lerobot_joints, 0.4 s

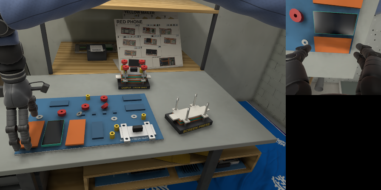R joints 103 -9 -116 72 -67 20 17, 792 258 54, 1 -1 -100, -91 42 -1, 138, tips 0 -81 176, 15 80 178, -15 79 178. Torso joints 636. Base. Camera 170 295 522, 66 -54 -52, -60 -80 7
{"j1.pos": 103.1, "j2.pos": -9.1, "j3.pos": -115.6, "j4.pos": 72.2, "j5.pos": -67.5, "j6.pos": 19.9, "j7.pos": 17.0, "grip.pos": 90, "thumb_x.pos": 0.0, "thumb_y.pos": -80.9, "thumb_z.pos": 176.3, "index_x.pos": 15.2, "index_y.pos": 79.7, "index_z.pos": 178.1, "middle_x.pos": -15.2, "middle_y.pos": 79.1, "middle_z.pos": 177.9, "t1.pos": 635.9, "forward.pos": 0.0, "left.pos": 0.0, "turn_left.pos": 0.0}

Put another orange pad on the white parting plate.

{"j1.pos": 101.6, "j2.pos": -9.3, "j3.pos": -116.2, "j4.pos": 71.7, "j5.pos": -66.7, "j6.pos": 18.8, "j7.pos": 16.9, "grip.pos": 91, "thumb_x.pos": 0.0, "thumb_y.pos": -81.2, "thumb_z.pos": 176.4, "index_x.pos": 15.2, "index_y.pos": 79.6, "index_z.pos": 177.7, "middle_x.pos": -15.2, "middle_y.pos": 79.5, "middle_z.pos": 177.8, "t1.pos": 636.0, "forward.pos": 0.0, "left.pos": 0.0, "turn_left.pos": 0.0}
